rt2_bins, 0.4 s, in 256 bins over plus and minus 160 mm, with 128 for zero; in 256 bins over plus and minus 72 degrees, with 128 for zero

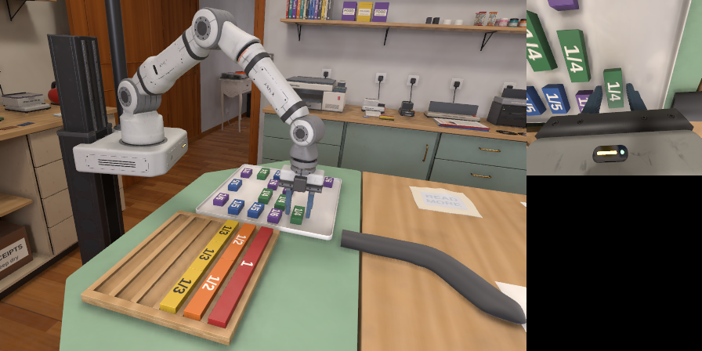R 614 -319 884, -1 1 -100, 98 -18 -1, 44. Base. Camera 547 -1098 1295, -4 93 -37, 100 6 6

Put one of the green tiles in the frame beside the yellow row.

0 128 128 129 128 128 128 202 128 128 128
